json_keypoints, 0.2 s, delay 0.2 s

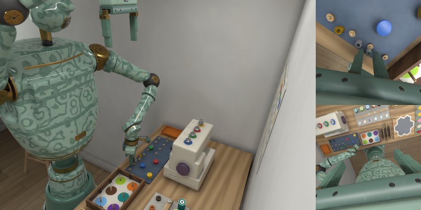R 381 11 712, 6 0 -100, 0 -100 0, 110. L 267 205 32, 0 -1 -100, 43 -90 1, 22. Base. Camera 801 -520 847, -42 78 -46, 87 50 4
{"right": {"points": [374.4, 10.8, 832.1, 381.7, 75.7, 712.2, 381.2, -54.3, 712.3]}, "left": {"points": [266.6, 206.6, 151.6, 275.8, 186.3, 31.9, 257.7, 224.2, 31.4]}, "base": [0.0, 0.0, 0.000]}

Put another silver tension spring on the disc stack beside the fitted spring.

{"right": {"points": [374.4, 10.9, 832.1, 381.8, 75.8, 712.3, 381.3, -54.2, 712.4]}, "left": {"points": [266.7, 205.9, 137.6, 276.0, 185.5, 17.9, 257.9, 223.4, 17.4]}, "base": [0.2, -0.1, 0.000]}
